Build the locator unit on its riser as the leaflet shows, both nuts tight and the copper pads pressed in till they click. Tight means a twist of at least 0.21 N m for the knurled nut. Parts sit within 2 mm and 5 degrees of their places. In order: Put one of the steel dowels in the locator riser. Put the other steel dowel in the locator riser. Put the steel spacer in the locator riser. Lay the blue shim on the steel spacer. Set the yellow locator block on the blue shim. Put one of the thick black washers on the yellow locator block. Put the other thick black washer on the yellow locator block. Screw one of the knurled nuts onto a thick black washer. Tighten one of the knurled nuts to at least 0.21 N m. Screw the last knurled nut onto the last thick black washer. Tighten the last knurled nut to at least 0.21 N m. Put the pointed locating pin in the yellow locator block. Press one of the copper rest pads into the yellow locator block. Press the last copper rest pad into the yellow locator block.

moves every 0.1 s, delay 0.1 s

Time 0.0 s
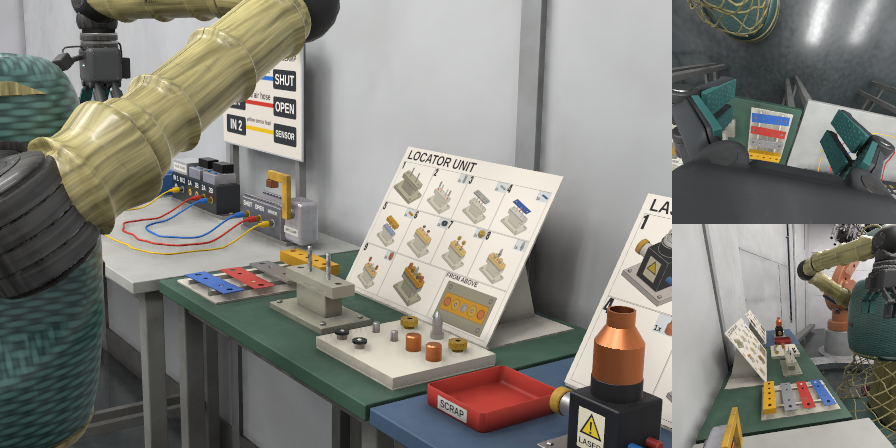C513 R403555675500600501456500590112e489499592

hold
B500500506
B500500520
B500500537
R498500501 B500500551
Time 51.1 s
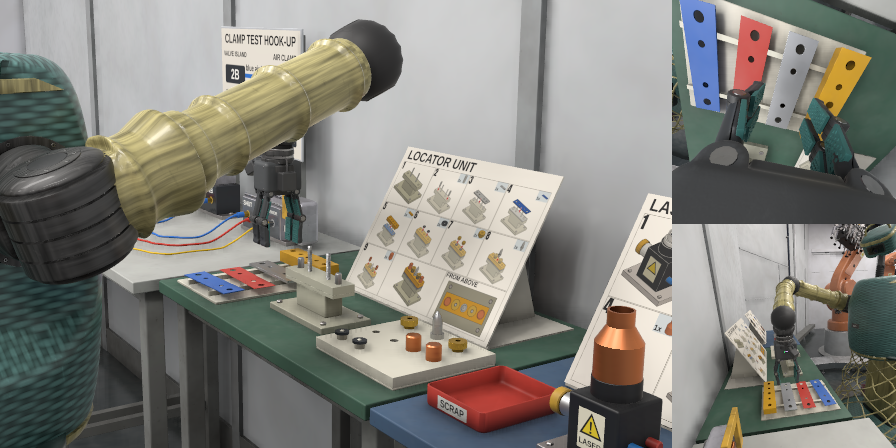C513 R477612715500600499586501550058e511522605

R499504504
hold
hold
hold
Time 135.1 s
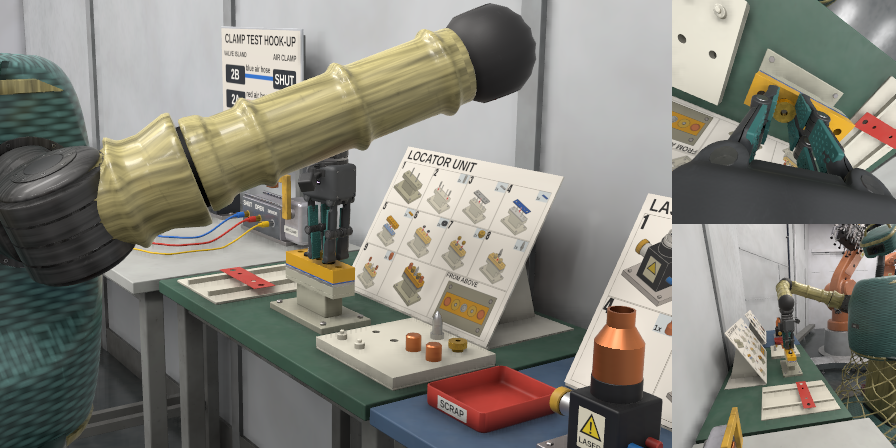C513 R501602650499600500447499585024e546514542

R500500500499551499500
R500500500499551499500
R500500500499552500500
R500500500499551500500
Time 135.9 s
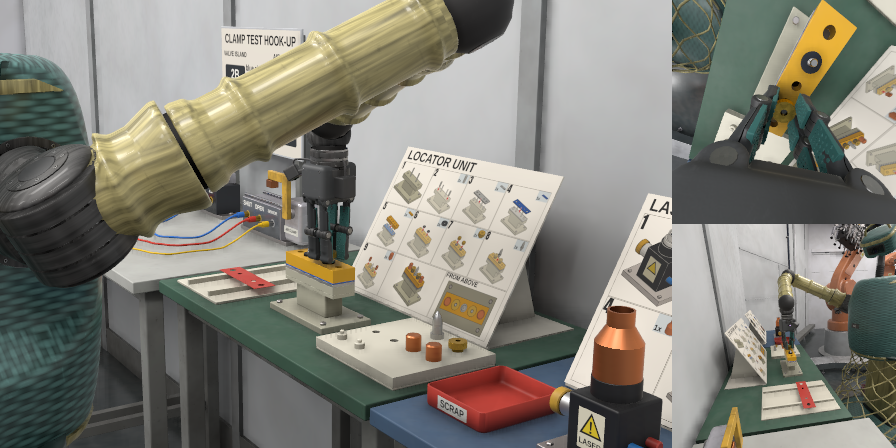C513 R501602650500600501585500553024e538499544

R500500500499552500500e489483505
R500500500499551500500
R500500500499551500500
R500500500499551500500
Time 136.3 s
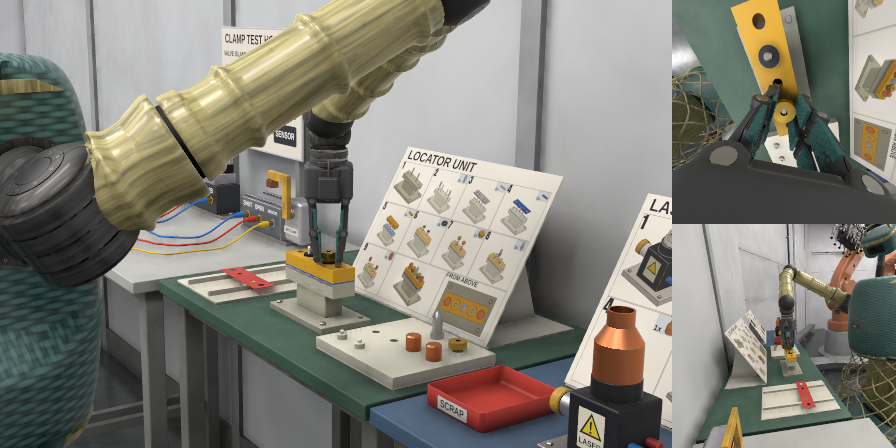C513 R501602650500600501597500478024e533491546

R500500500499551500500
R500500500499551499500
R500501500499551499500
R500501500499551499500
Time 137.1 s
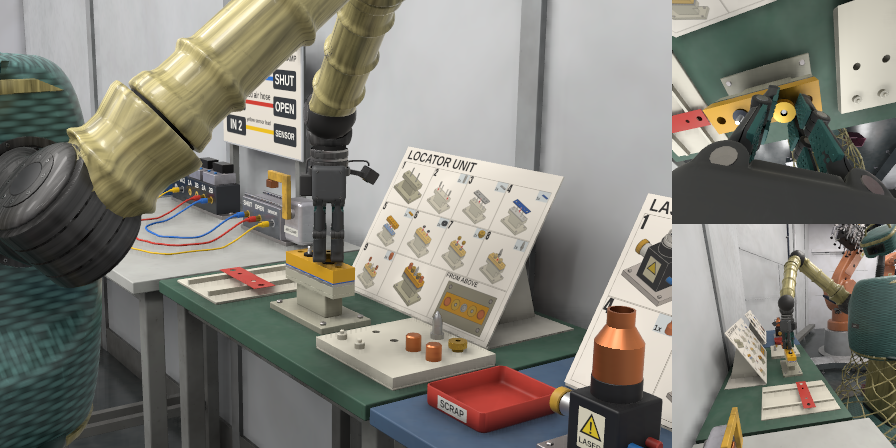C513 R501602650499600501479501402024e514471554

R499501500498552499500
R499501500499552500500e463478519
R500501499499549500500
R500501499499531499500
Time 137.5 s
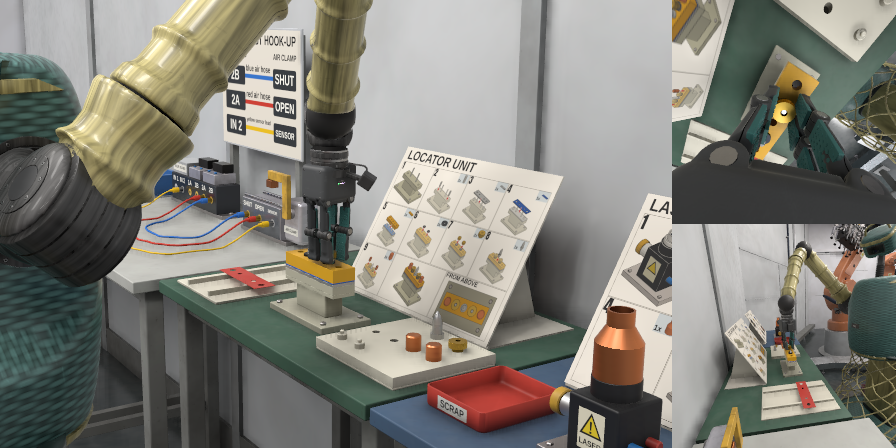C513 R501602650499600500418500443024e500462562

R500501500499512499500
hold
hold
R500501500500503500520
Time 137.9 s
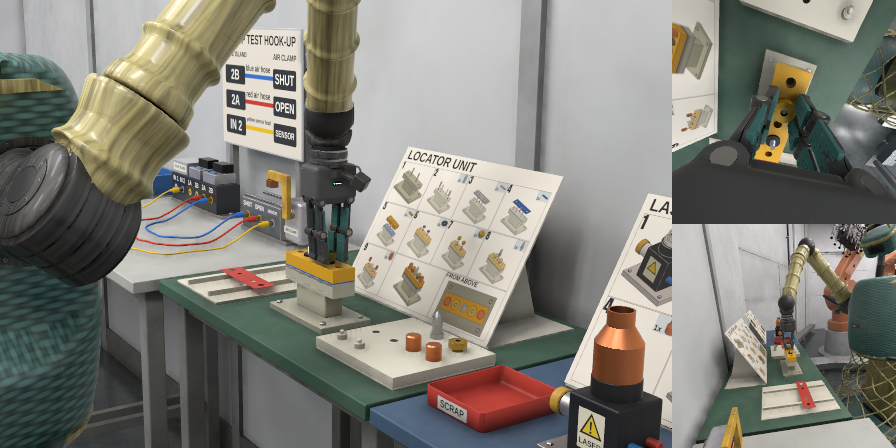C513 R501602650500600500413500450024e497461563

hold
R500500500
hold
R499499500500501500500
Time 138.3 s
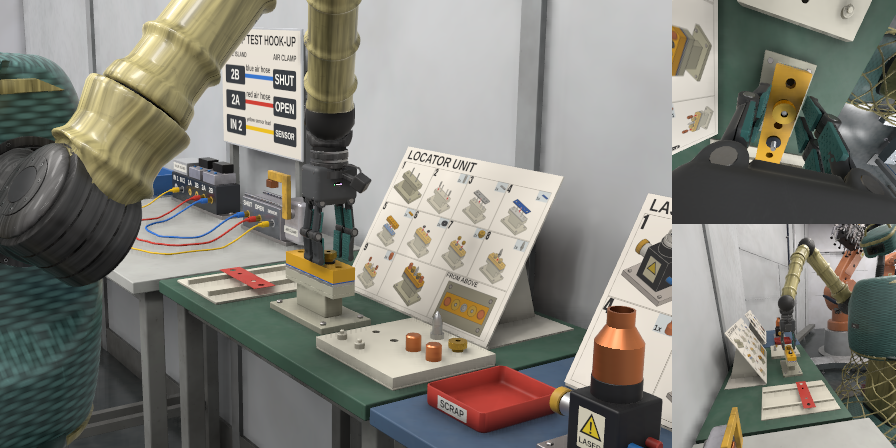C513 R502602650500600500413500452044e497461563

hold
hold
hold
R499493500
R500486499500499500500
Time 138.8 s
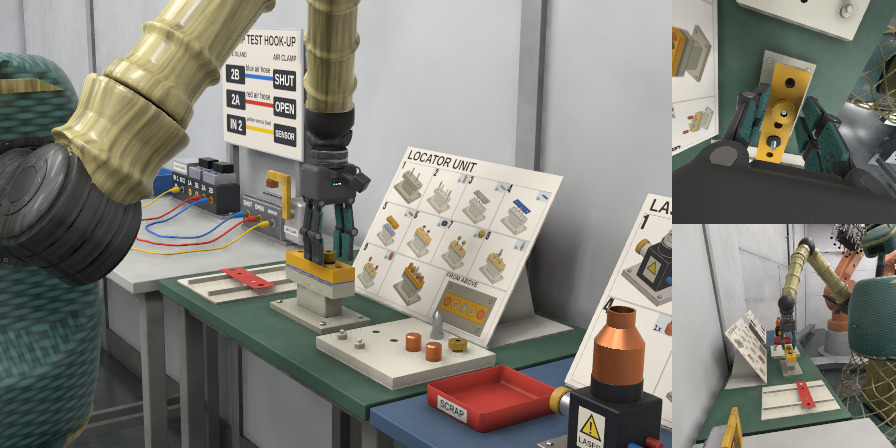C513 R501601650500600500412500452044e497460562

R504482496500492500500
R508483491500484500500
R516490484500472500500
R521497478500461500500
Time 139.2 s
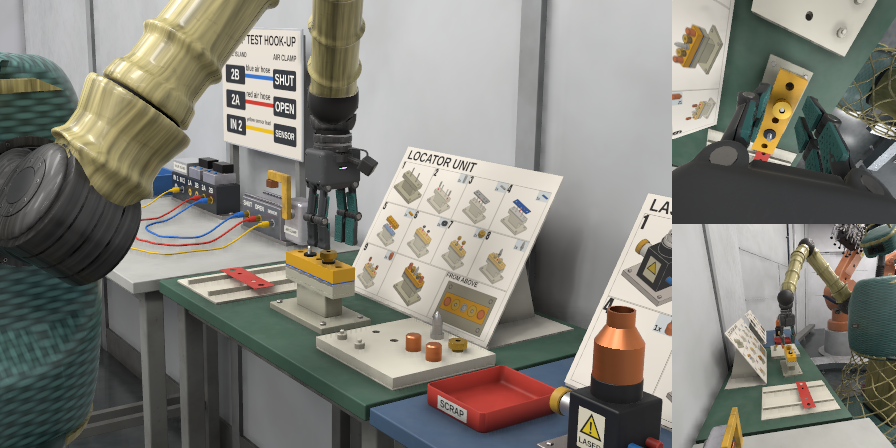C513 R505594646500600500427500431044e503460552

R523503475500456501500
R523505475500456501500
R524505476500456500500
R523505476500455500500
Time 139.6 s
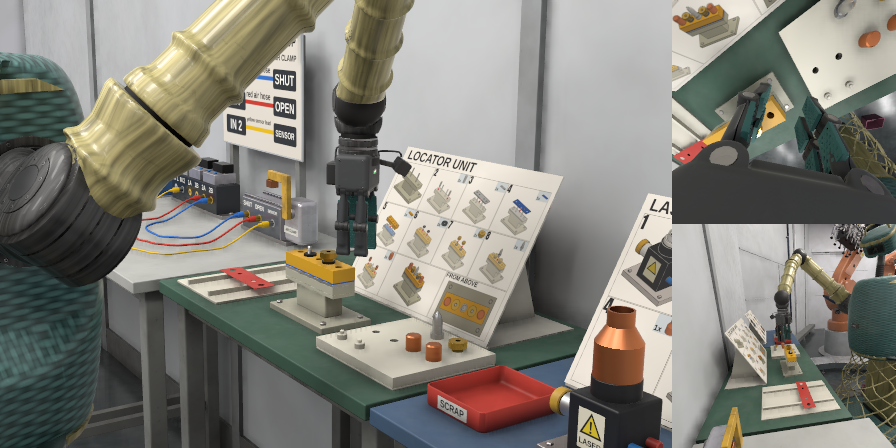C513 R515596634500600500486500401044e521471535

R522506476500455500500
R523507476500456500500
R523507476500456500500
R523507475500455500500
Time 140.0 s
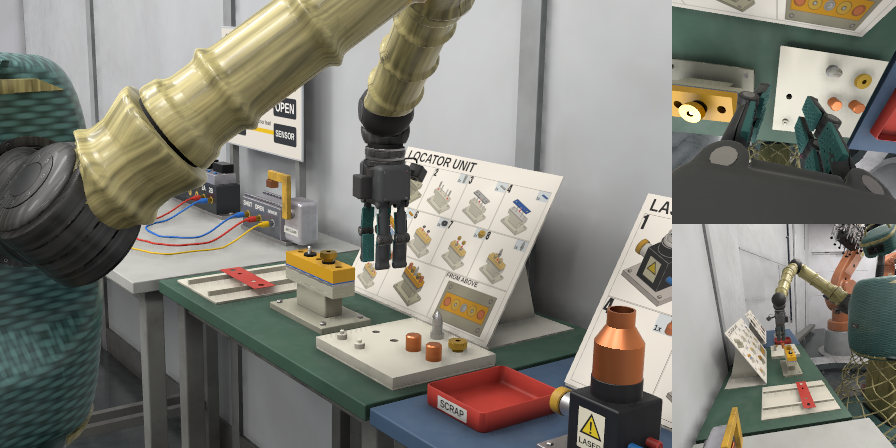C513 R526599623500600500552500415044e533483518

R523508475500456499500e517524467
R523509475500455499500e514524468
R523509476500455500500e513525468
R523510476500455500500
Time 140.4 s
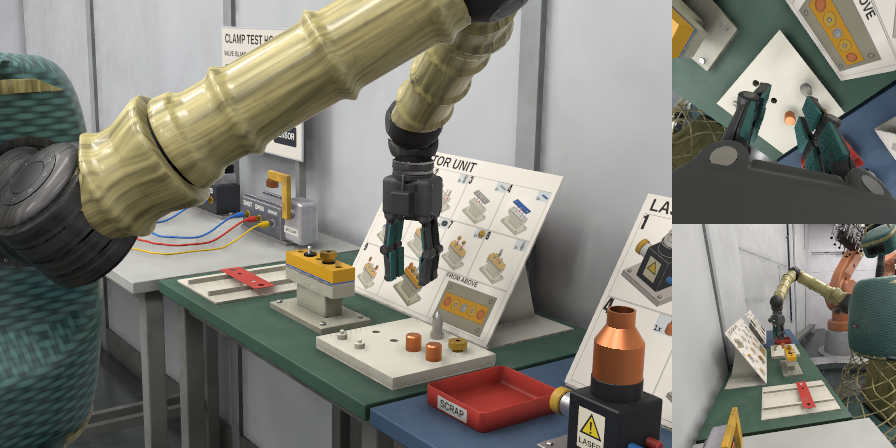C513 R536603612500600500595500467044e540495503

R523511476500456500500
R522512477500457500500
R520513480500462500500
R517512483500468500500
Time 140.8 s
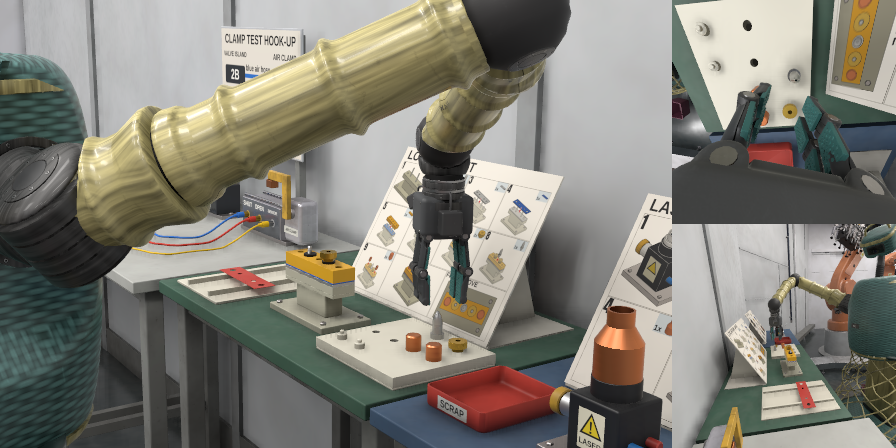C513 R546608602500600501595500530044e544505490

R511511488500478499500
R505509494500488499500
R501505498499495500500
hold
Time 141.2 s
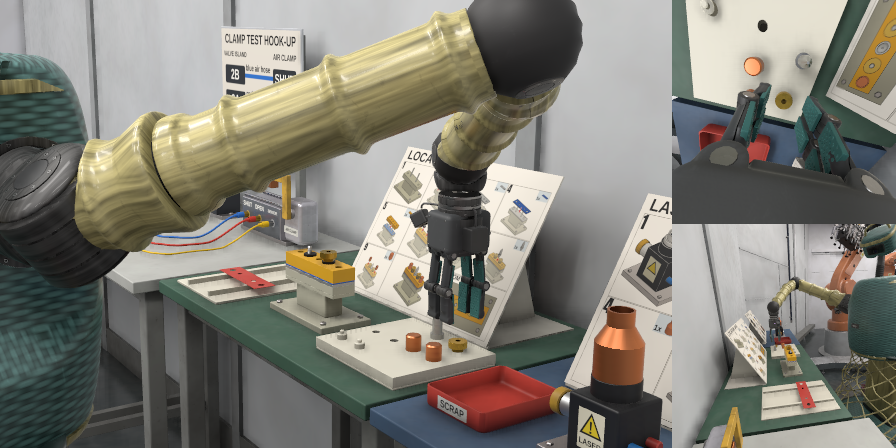C513 R549612598500600500586500551044e545509487

hold
hold
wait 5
R500503500
R501508499
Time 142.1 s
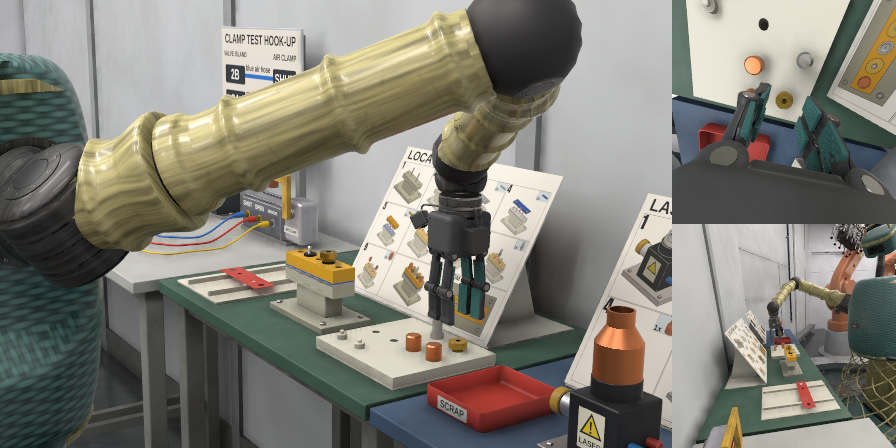C513 R549613598500600500586500551044e545510487

R502516498
R502521498
R501519499
R500514500
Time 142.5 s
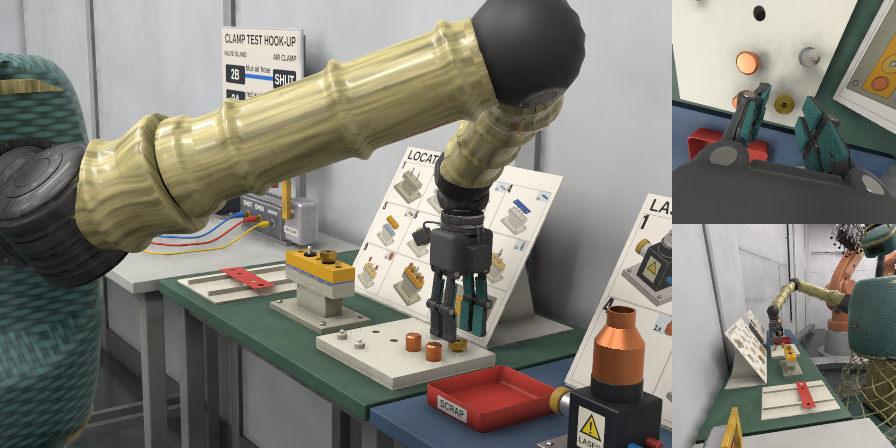C513 R550621597500600500586500551044e547512488

R499509500
R499505500
hold
hold
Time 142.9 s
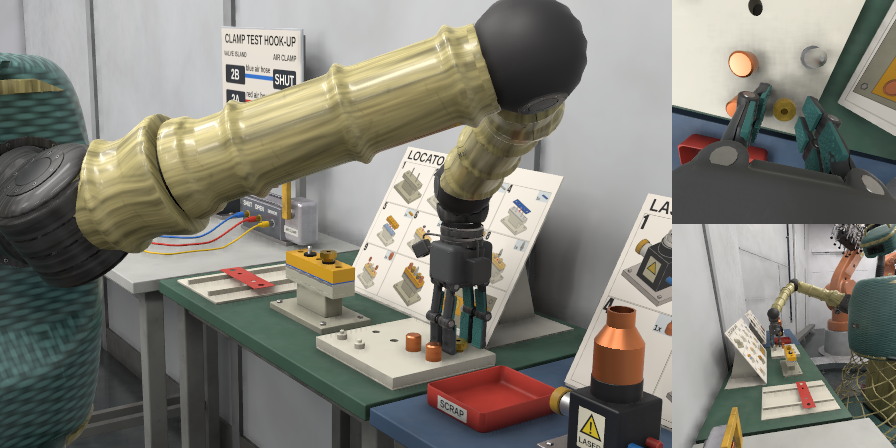C513 R550624597500600500586500551044e547513489

R500499501501500500470
hold
hold
hold
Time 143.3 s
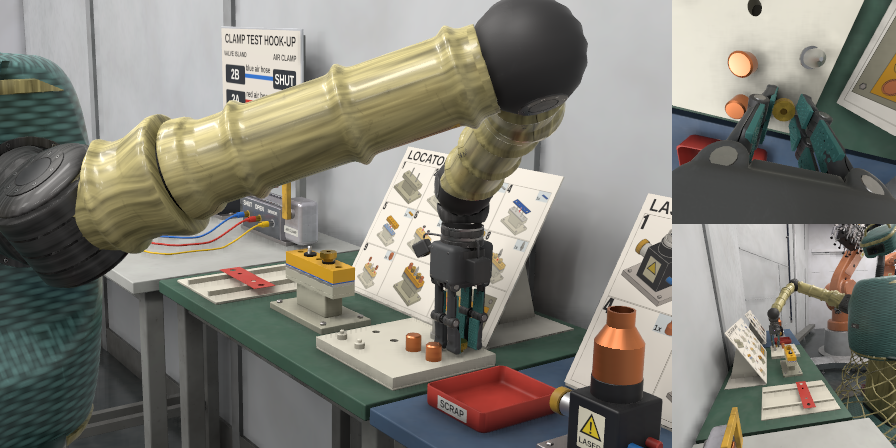C513 R550624597500600501586500551025e547514489

hold
hold
R499493500
R499486500
R496475503500499499500
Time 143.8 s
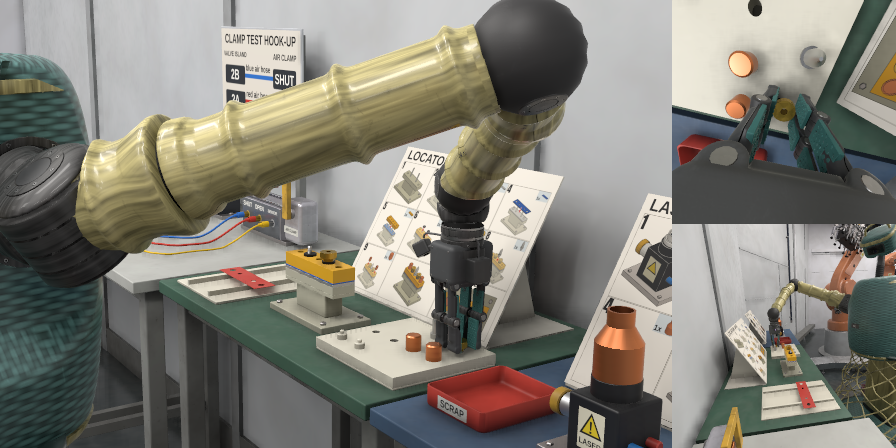C513 R550622597500600501586500551024e547513488

R492466508499498500500
R485462517499495500500
R478465526499493500500
R472470532500491500500
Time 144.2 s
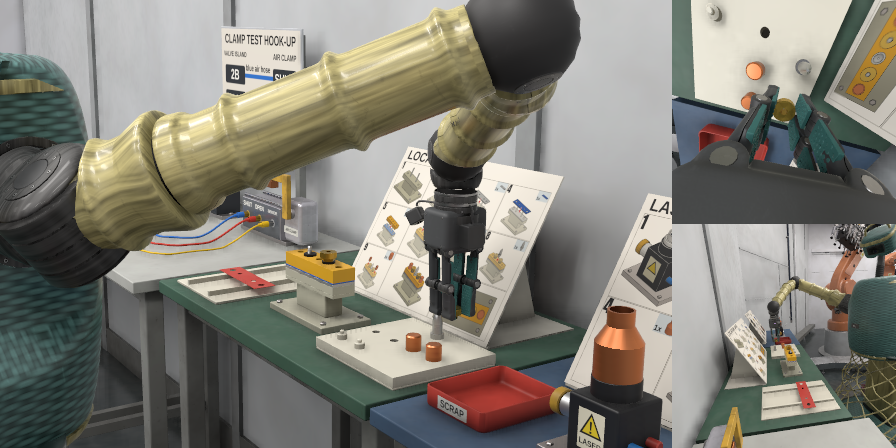C513 R545607602500600500583500555024e544505492

R469476534500490500500
R468481536500490500500
R468485537500490501500
R466488538500489501500
